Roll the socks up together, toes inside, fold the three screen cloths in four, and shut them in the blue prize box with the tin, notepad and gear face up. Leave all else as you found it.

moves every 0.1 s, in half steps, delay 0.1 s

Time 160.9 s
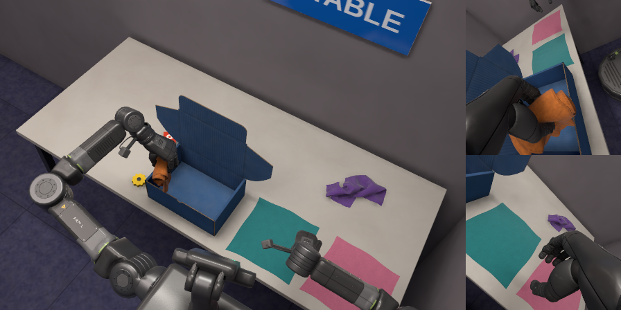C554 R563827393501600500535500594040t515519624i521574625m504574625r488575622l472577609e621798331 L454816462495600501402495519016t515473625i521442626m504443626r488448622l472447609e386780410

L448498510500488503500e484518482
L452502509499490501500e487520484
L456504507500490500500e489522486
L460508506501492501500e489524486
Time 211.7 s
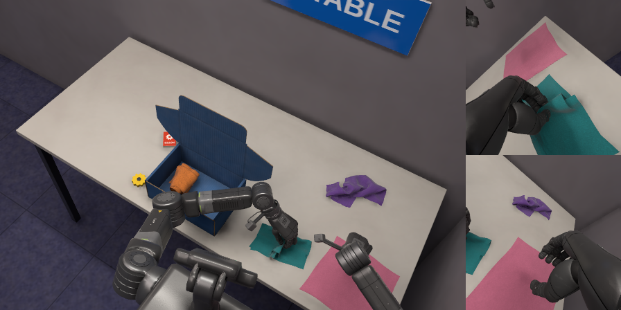C554 R601831395500600500552500585040t515519624i521574625m504574625r488575622l472577609e626798306 L558868423501600499415501553000t517453621i521439626m504442624r487446622l472444609e462828429

L497462503i499519493m501507497e500478511
L496458504
L496460504l501501500
L496472501r500501500
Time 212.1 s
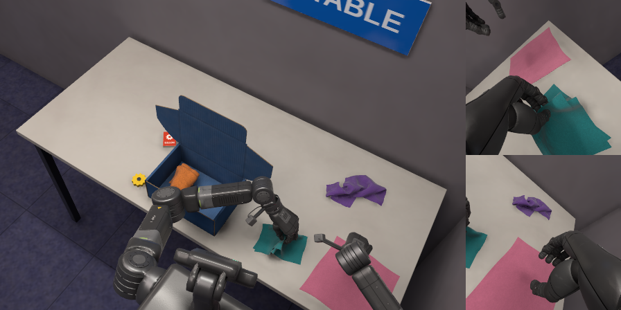C554 R601831395500600500552500585040t515519624i521574625m504574625r488575622l472577609e626798306 L557860424501600499415501553000t517453621i522440626m504442625r487446622l472444609e462823432

Lm500508497
hold
Lt502479489
Li498519493
hold
L497486503500500497500l500501500
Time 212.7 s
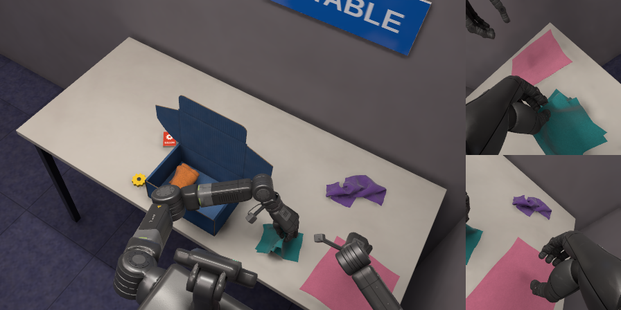C554 R601831395500600500552500585040t515519624i521574625m504574625r488575622l472577609e626798306 L557859424501600499415501553000t517453621i521440626m503443625r487447622l473445609e462823432

L494470508501500496500i498520492
L492460511503500494500r500501500
L489460511503500494500i499520492
L487464513501500493500m501507497
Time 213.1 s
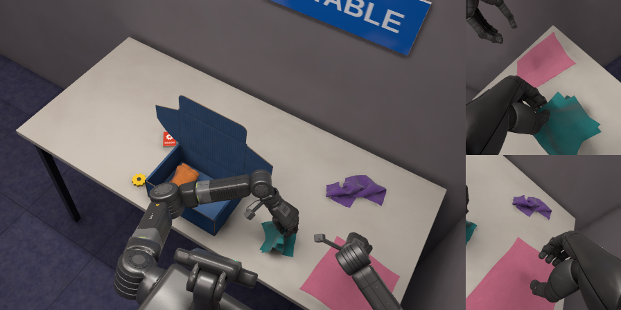C554 R601831395500600500552500585040t515519624i521574625m504574625r488575622l472577609e626798306 L556852426505600501415504553000t516453621i520440626m503443625r487448622l473446609e460821433

L486466514
L484468516500500494500
L483470514501500493500
L482472516501500493500
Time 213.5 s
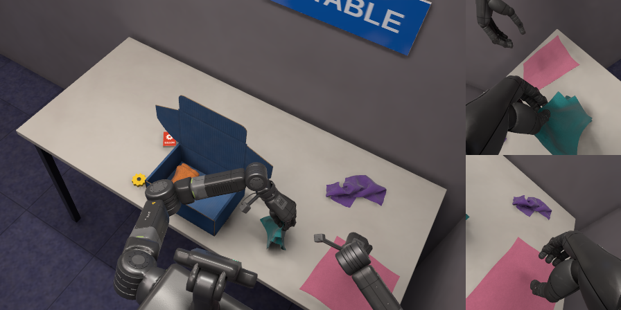C554 R601831395500600500552500585040t515519624i521574625m504574625r488575622l472577609e626798306 L554846429509600501415507553000t517453621i521440626m503443625r487448622l473446609e456819434

L480474517500498494500
L479476518499498493500
L476478518500500492500
L472480520500500492500
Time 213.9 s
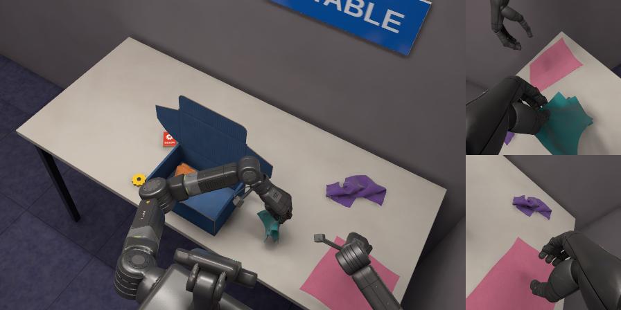C554 R601831395500600500552500585040t515519624i521574625m504574625r488575622l472577609e626798306 L550841433514599502415511552000t517453621i521440626m503443625r487448622l473446609e452818435

L472480520500500494500
L479488513499500496500
L489494506500500497500
hold
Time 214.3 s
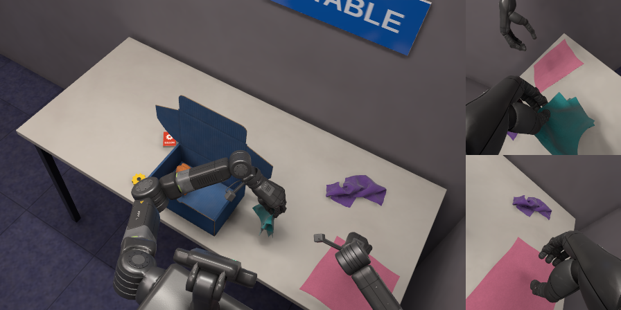C554 R601831395500600500552500585040t515519624i521574625m504574625r488575622l472577609e626798306 L546839436518598501416515552000t517453621i521440626m503443625r487448622l473446609e447818435

hold
hold
hold
L499498499
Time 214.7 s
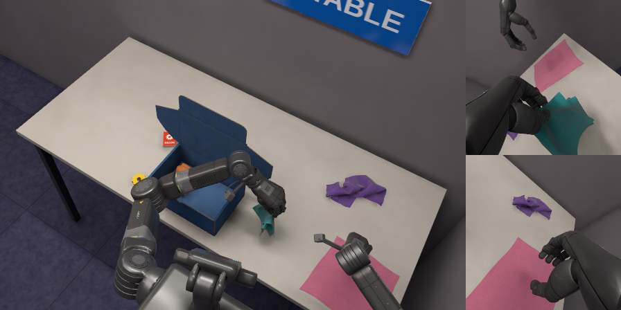C554 R601831395500600500552500585040t515519624i521574625m504574625r488575622l472577609e626798306 L546839436518598502416514552000t517453621i521440626m503443625r487448622l473446609e447818435

L500498497
hold
hold
hold
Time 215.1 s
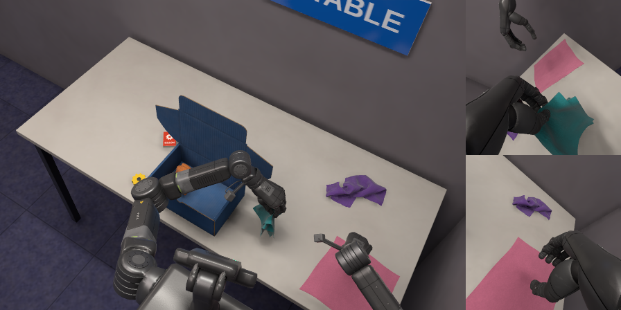C554 R601831395500600500552500585040t515519624i521574625m504574625r488575622l472577609e626798306 L546839436518598502416514552000t517453621i521440626m503443625r487448622l473446609e447818435

hold
hold
L483504509496500493500
L467508518493500487500
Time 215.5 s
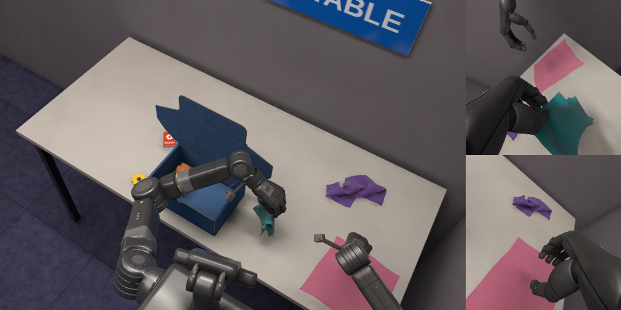C554 R601831395500600500552500585040t515519624i521574625m504574625r488575622l472577609e626798306 L546839436519598501416516552000t517453621i521440626m503443625r487448622l473446609e446819435

L458512525490500484500
L460510523489500483500
L462510524489500483500
L463508523490500482500e459514487
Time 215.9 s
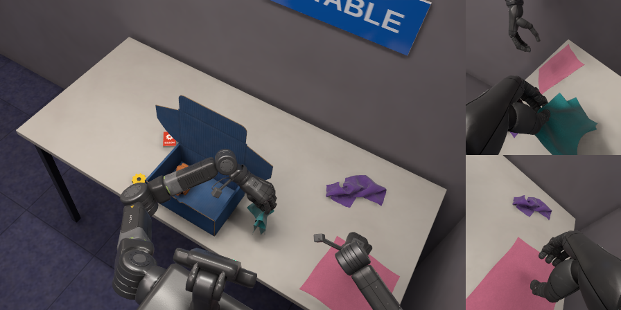C554 R601831395500600500552500585040t515519624i521574625m504574625r488575622l472577609e626798306 L538842441531595493419530550000t517453621i521440626m503443625r487448622l473446609e437824432

L465506521491500483500
L465504521490500484500
L467502521
L467502518t502479489
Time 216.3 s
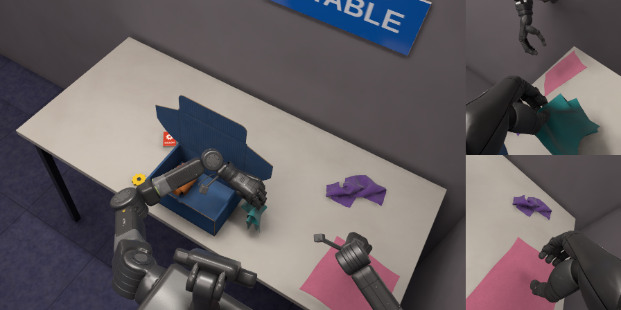C554 R601831395500600500552500585040t515519624i521574625m504574625r488575622l472577609e626798306 L532843445540591488423541548000t517453621i521440626m503443625r487448622l473446609e430826429

L469500517
L467500518
L470500518
L470500518
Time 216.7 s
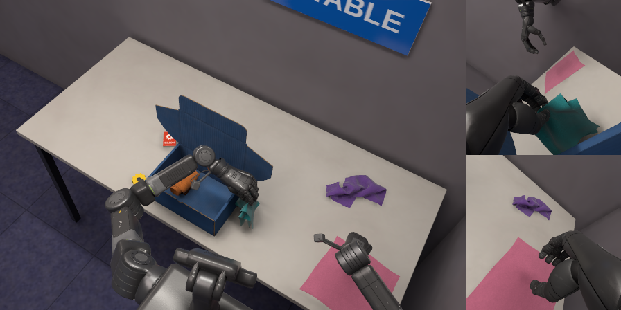C554 R601831395500600500552500585040t515519624i521574625m504574625r488575622l472577609e626798306 L525843449540591488423541548000t516453621i521440626m503443625r487448622l473446609e427825428

L470500518
L470498516
L470498516
L470498516
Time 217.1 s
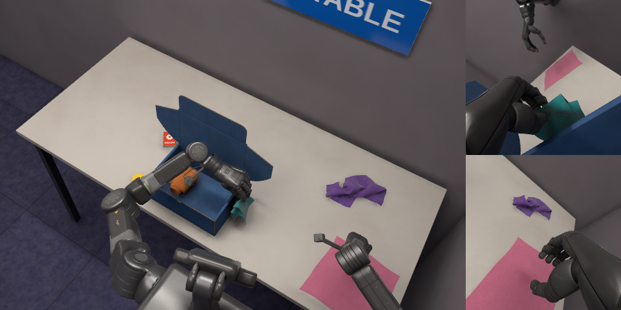C554 R601831395500600500552500585040t515519624i521574625m504574625r488575622l472577609e626798306 L520843453540591488423541548000t516453621i521440626m503443625r487448622l473446609e424825428

L472498517
L475498514
L483498509
hold
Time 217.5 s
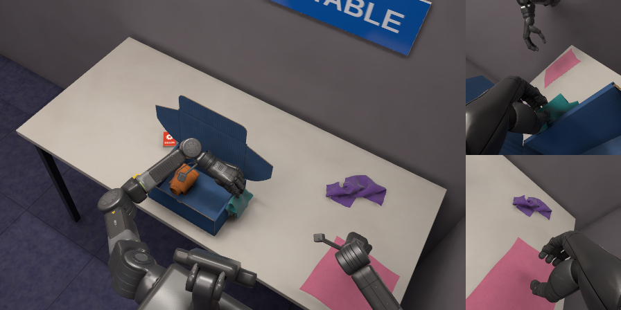C554 R601831395500600500552500585040t515519624i521574625m504574625r488575622l472577609e626798306 L515844456540591488423541548000t516453621i521440626m503443625r487448622l473446609e422824427

hold
hold
hold
hold
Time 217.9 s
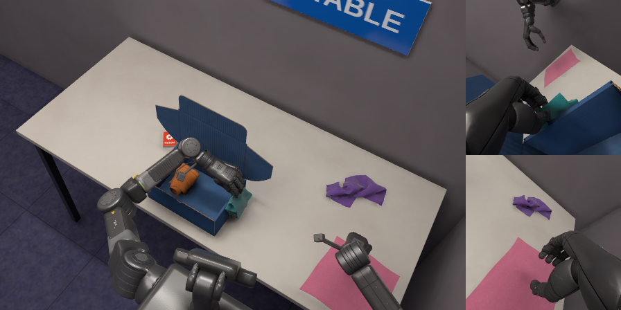C554 R601831395500600500552500585040t515519624i521574625m504574625r488575622l472577609e626798306 L515844456540591488423541548000t516453621i521440626m503443625r487448622l473446609e422824427

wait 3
L487500504
L476500513503500503500
L469502517
L469504517501500504500
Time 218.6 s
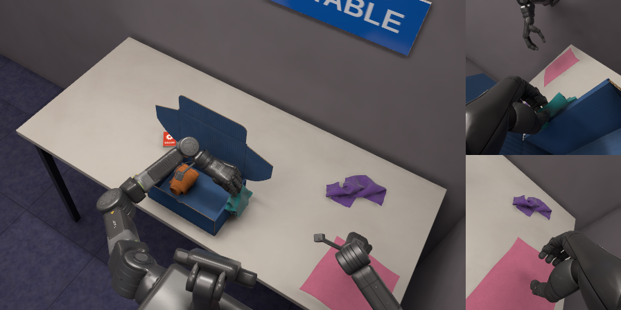C554 R601831395500600500552500585040t515519624i521574625m504574625r488575622l472577609e626798306 L512844458539591489422540549000t516453621i521440626m503443625r487448622l473446609e420823427

L470508516503500506500
L473508516503500506500e489488500
L473510516503500506500
L472512514
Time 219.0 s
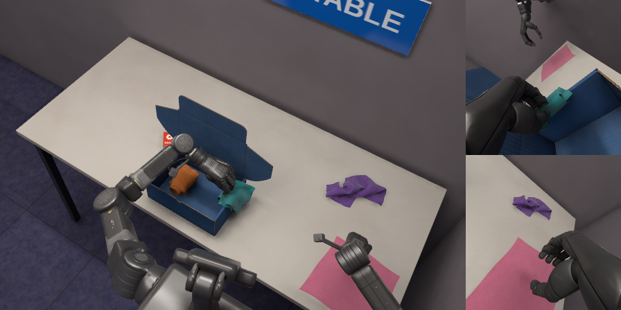C554 R601831395500600500552500585040t515519624i521574625m504574625r488575622l472577609e626798306 L506846462536593490421536549000t516453621i521440626m503443625r487448622l473446609e418821427

L473514513504500504500
L473516513506500508500
L476520513506500508500
L476522513506500508500
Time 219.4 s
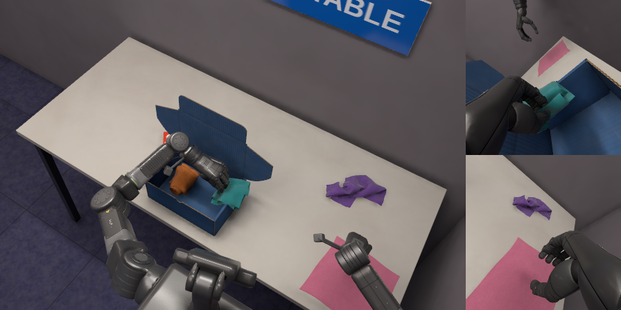C554 R601831395500600500552500585040t515519624i521574625m504574625r488575622l472577609e626798306 L500850465532594493419531550000t516453621i521440626m503443625r487448622l473446609e417821427

L476528513506500508500
L476530513506500508500
L477534511506500508500
L479532510506500508500
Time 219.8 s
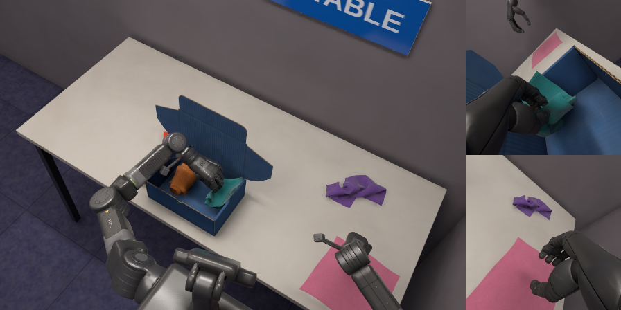C554 R601831395500600500552500585040t515519624i521574625m504574625r488575622l472577609e626798306 L495856468527596496418525551000t516453621i521440626m503443625r487448622l473446609e416821426

L486520506
hold
hold
hold
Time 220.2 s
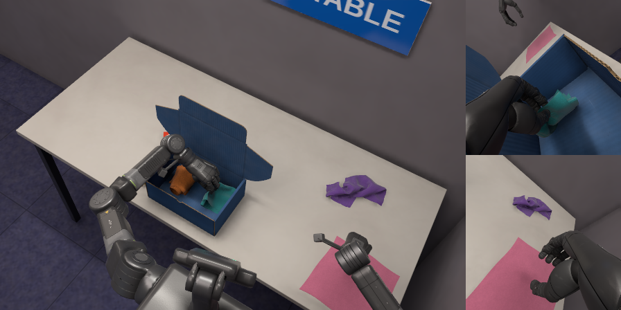C554 R601831395500600500552500585040t515519624i521574625m504574625r488575622l472577609e626798306 L493860470524597498417521551000t516453621i521440626m503443625r487448622l473446609e416821426

hold
hold
L501496499
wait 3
L487512507501500501500
L473524516503500503500
L469532517503500506500
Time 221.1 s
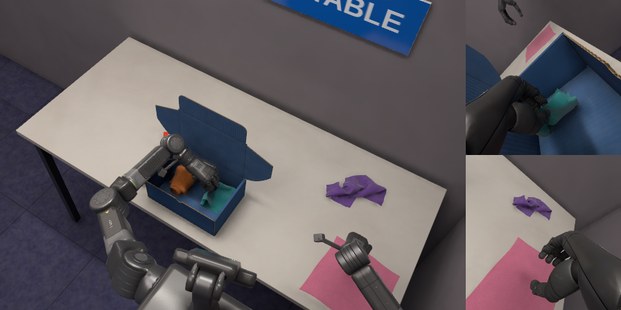C554 R601831395500600500552500585040t515519624i521574625m504574625r488575622l472577609e626798306 L490862471523597499417520552000t516453621i521440626m503443625r487448622l473446609e416821426

L472530514
L477528511501500504500
L479524510504500504500
L483520509504500504500
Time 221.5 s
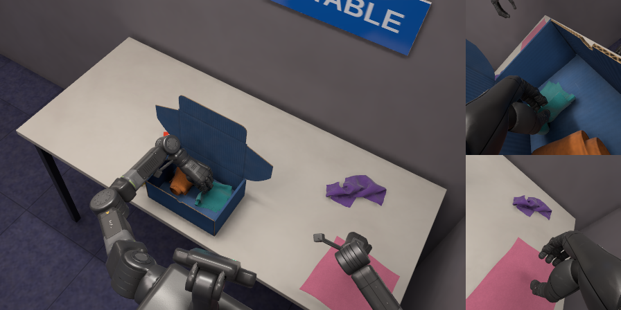C554 R601831395500600500552500585040t515519624i521574625m504574625r488575622l472577609e626798306 L485869474520598500416517552000t516453621i521440626m503443625r487448622l473446609e417822426

L486518506504500504500
L493510501
hold
hold
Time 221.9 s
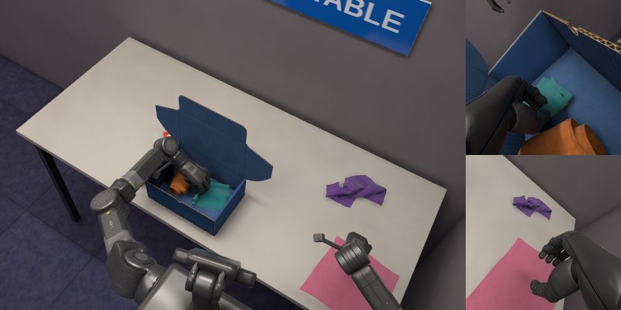C554 R601831395500600500552500585040t515519624i521574625m504574625r488575622l472577609e626798306 L483871475518598502416515552000t516453621i521440626m503443625r487448622l473446609e417823426

hold
L500496500t501486493i499516494m501505497r500498500l500498500
L500494500t499504500i500504497m501497499r500491500l499492500
L500490497t499511503i500502499m501498500r500493500l500495500
L500486497500500503500t499518503i500495500m500493501r500491500l501493500
L501480496t499514503i500496501m500496501r500496500l500496500
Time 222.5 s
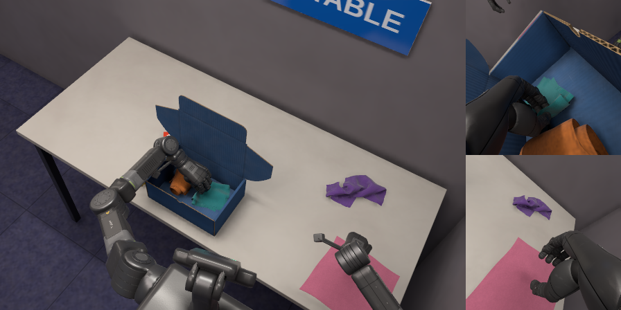C554 R601831395500600500552500585040t515519624i521574625m504574625r488575622l472577609e626798306 L483870476517598502416514552008t515463624i521440625m504440625r487440622l473440609e417822426

L503472494503500503500t499511501i500492500m500493500r500492500l500493500e492484503
L503466494503500503500t500502500i500499500m500499500r500498500l500496500e489482503
L504458493503500503500t500505500i500494500m500494500r500494500l500492500e490482504
L506452492t500501500i500499500m500498500r500498500l500497500
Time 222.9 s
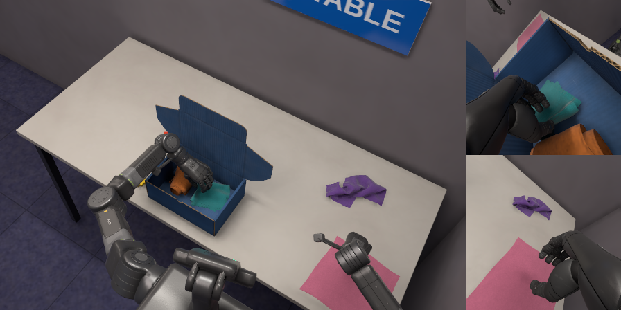C554 R601831395500600500552500585040t515519624i521574625m504574625r488575622l472577609e626798306 L484864475515599503416511552023t515472625i521434626m504435625r487434622l473432610e415819427

L507444490501500504500t500507500i500493500m500493500r500493500l500493500
L507444490t500507500i500493500m500493500r500493500l500493500
L503462492501500501500
L501484496
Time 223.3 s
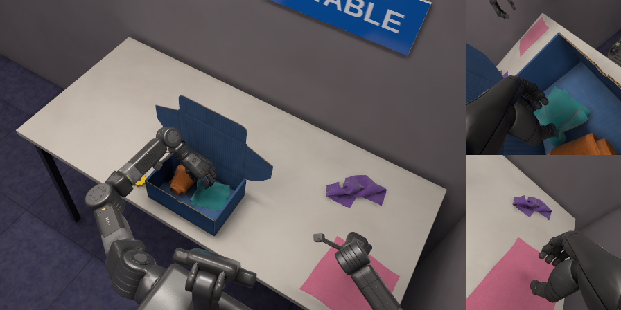C554 R601831395500600500552500585040t515519624i521574625m504574625r488575622l472577609e626798306 L485854473513599504415509552038t515480625i521426626m504426625r487426622l473424610e414816427

hold
hold
hold
L508464486499498501500
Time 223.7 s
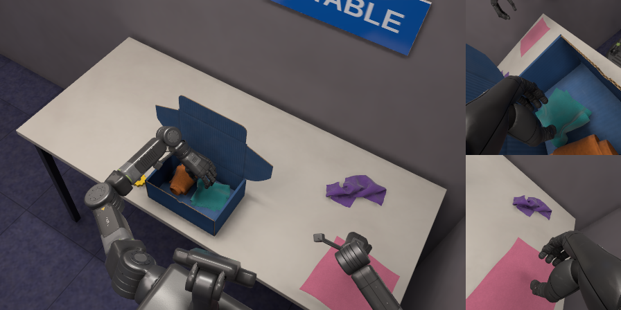C554 R601831395500600500552500585040t515519624i521574625m504574625r488575622l472577609e626798306 L485854473514599504415509552040t515480625i521426626m504426625r487425622l472423610e414816427

L520432475497496503500
L527424467497496503500
L530444467496494501500
L532464467496486501500
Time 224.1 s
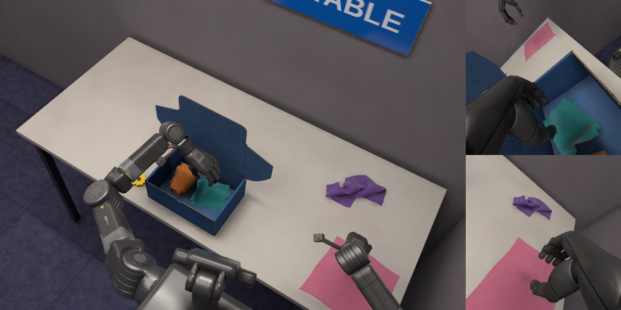C554 R601831395500600500552500585040t515519624i521574625m504574625r488575622l472577609e626798306 L490842468512599502414509550040t515480625i521426626m504426625r487425622l472423610e414813428

L538476467496476501500
L541486465496470501500e486494494
L544488462497468500500
L547490462497470500500
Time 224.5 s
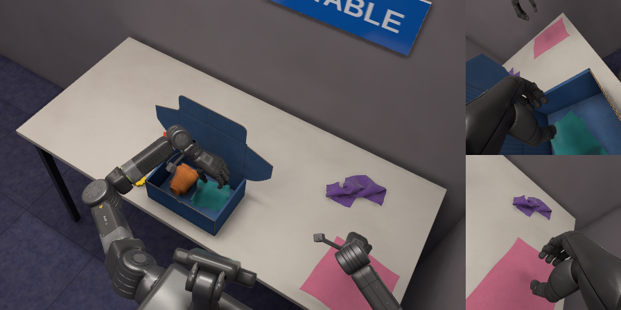C554 R601831395500600500552500585040t515519624i521574625m504574625r488575622l472577609e626798306 L499838461510599502406509532040t515481625i521426626m504426625r487425622l472423610e412812428

L549492462497470500500
L552492462497470500500
L552492462497470500500t500501500i500499500m500499500r500499500l500499500
L554492460496470501500
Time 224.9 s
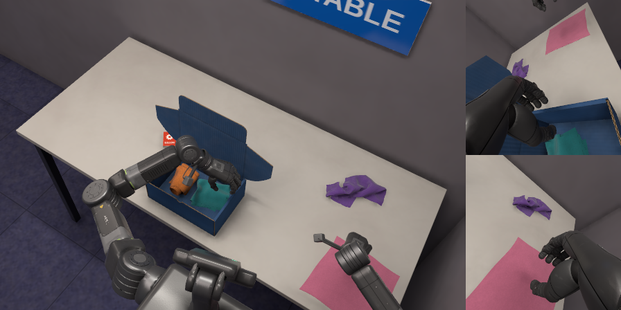C554 R601831395500600500552500585040t515519624i521574625m504574625r488575622l472577609e626798306 L509837454509600502401509511041t515481625i521425626m504425625r487425622l472423610e414813428

L552494462496470501500
L554496463497468500500
L554496463499468501500
L555496465499468501500
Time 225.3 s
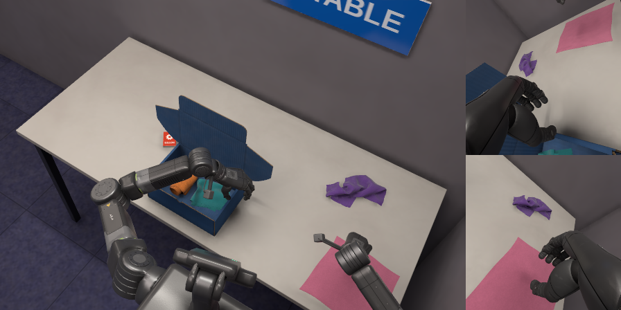C554 R601831395500600500552500585040t515519624i521574625m504574625r488575622l472577609e626798306 L520836446507600501401507488042t515481625i521425626m504425625r487424622l472422610e420814431

L555498467499468501500
L555498470499466501500
L558498470499466501500
L561498470499466501500
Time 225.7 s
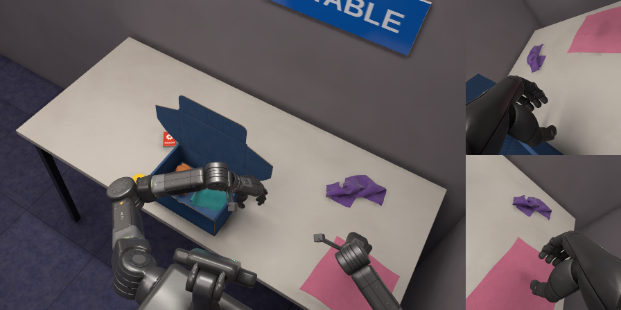C554 R601831395500600500552500585040t515519624i521574625m504574625r488575622l472577609e626798306 L532836440506600502406506465042t515481625i521425626m504425625r487424622l472422610e433817434

L564498473500466503500
L564500476500466503500
L564500479499466501500
L564500479499466501500
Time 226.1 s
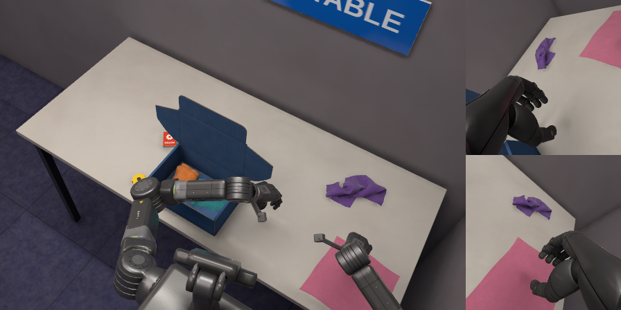C554 R601831395500600500552500585040t515519624i521574625m504574625r488575622l472577609e626798306 L546837436503600502418504443042t515481625i521425626m504425625r487424622l472422610e451818435

L565500477500466503500
L568502480501466501500e596490486
L564502482501468501500
L540500489500480500500
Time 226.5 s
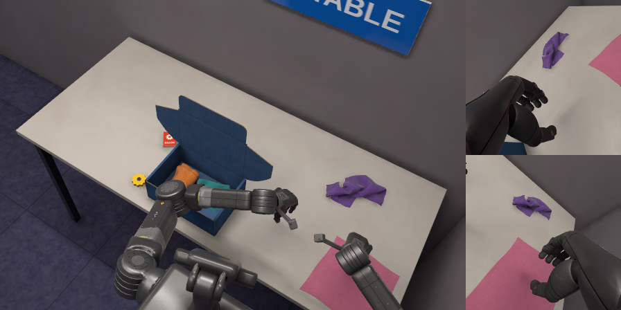C554 R601831395500600500552500585040t515519624i521574625m504574625r488575622l472577609e626798306 L560837432501600502433502425042t515481625i521425626m504425625r487424622l472422610e470817432

L514500494500492500500
hold
hold
hold
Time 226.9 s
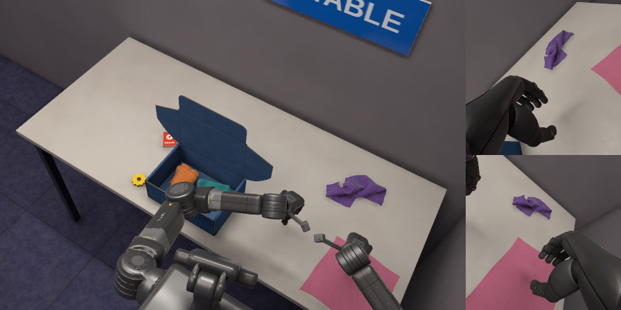C554 R601831395500600500552500585040t515519624i521574625m504574625r488575622l472577609e626798306 L562838431501600502436502423042t515481625i521425626m504425625r487424622l472422610e473817431

hold
hold
L494498500
L494498500
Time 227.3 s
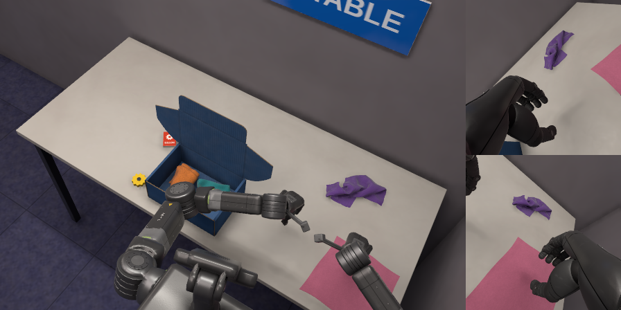C554 R601831395500600500552500585040t515519624i521574625m504574625r488575622l472577609e626798306 L562838431501600502436502423042t515481625i521425626m504425625r487424622l472422610e473817431

hold
hold
hold
B500503495
B498510482
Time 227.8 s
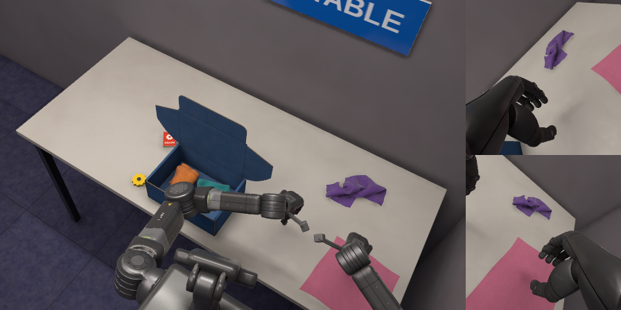C554 R601831395500600500553500585040t515519624i521574625m504574625r488575622l472577609e626798305 L561838431501600502436502423042t515481625i521425626m504425625r487424622l472422610e473817432

B497520464
B496529449
B495533442
B495533443
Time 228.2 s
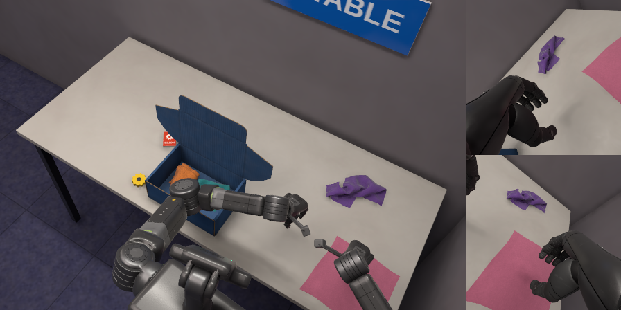C554 R600831386500600500562500578040t515519624i521574625m504574625r488575622l472577609e611798293 L565838426501600502427502431042t515481625i521425626m504425625r487424622l472422610e477817438

B496528452
B497519467
B499508485
hold
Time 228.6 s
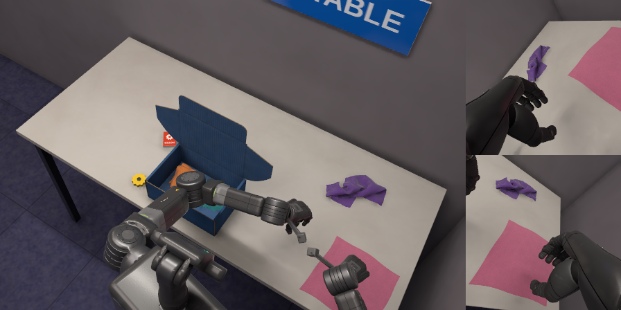C554 R596831377500600500572500570040t515519624i521574625m504574625r488575622l472577609e599798283 L566838421502600502419502441042t515481625i521425626m504425625r487424622l472422610e482817443

hold
hold
hold
hold
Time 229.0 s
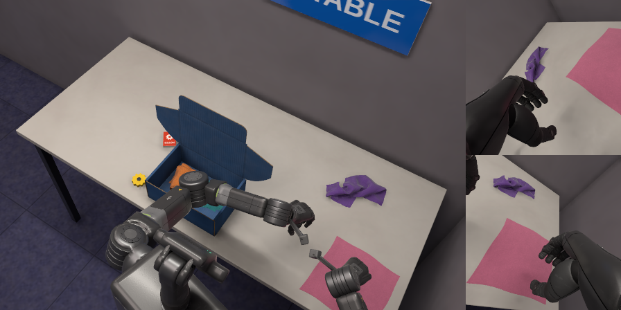C554 R597832376500600500572500570040t515519624i521574625m504574625r488575622l472577609e600798283 L568838421501600502419502441042t515481625i521425626m504425625r487424622l472422610e482817443

hold
hold
hold
hold
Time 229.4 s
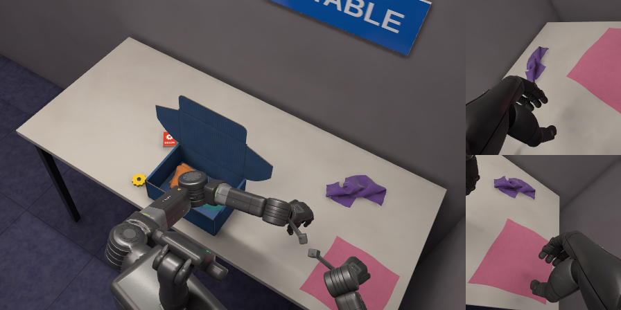C554 R597831376500600500572500570040t515519624i521574625m504574625r488575622l472577609e600798284 L567838421502600502419502441042t515481625i521425626m504425625r487424622l472422610e482817443

L497498500
R514508500500496500500 L507504496
R545526497500490500500 L527518487500496500500
R571542494500486500500 L541530479500494500500
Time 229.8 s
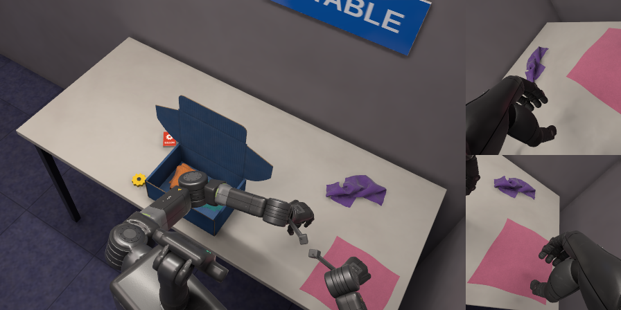C554 R599833376500600500570500571040t515519624i521574625m504574625r488575622l472577609e599799281 L569839420502600502419502441042t515481625i521425626m504425625r487424622l472422610e484818441

R578548493501486499500 L547534476500494500500
R574546494501486499500 L544534479500494500500
R566544496501484499500 L540532480499494499500
R561544499501484499500 L535534482499494499500i500501500m500501500
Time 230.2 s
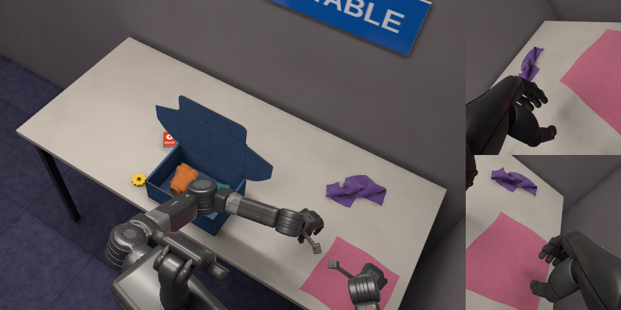C554 R615843375500600500563500578040t515519624i521574625m504574625r488575622l472577609e597801277 L578846416501600501422502437042t515481625i521425626m504425625r487424622l472422610e491820434

R555544499501486499500 L534534483500494500500
R549542499501486499500 L533534484501494499500
R545542500501484499500 L533534484501494499500
R540542500500484497500 L528534486499494499500t500499500r500501500l500501500e523498475
